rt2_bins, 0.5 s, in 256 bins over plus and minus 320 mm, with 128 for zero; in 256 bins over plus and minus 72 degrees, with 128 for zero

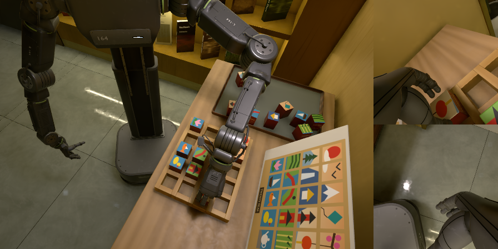R 180 -331 549, -40 68 -61, 43 -45 -78, 81, tips 13 -10 103, 18 89 104, 3 90 105, -11 90 102, -24 88 86. L 600 229 929, 0 0 -100, -85 52 0, 45, tips 13 -9 105, 20 -67 105, 5 -67 106, -8 -36 47, -18 -35 43. Base. Camera 818 113 1608, -58 11 -81, 13 99 4

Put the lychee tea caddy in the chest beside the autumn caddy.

0 128 128 128 128 128 128 0 128 128 128 128 128 128 128 128 128 128 128 128 128 128 128 110 148 137 128 128 150 91 128 129 128 128 127 128 128 127 128 128 129 131 128 128 129 128 128 128
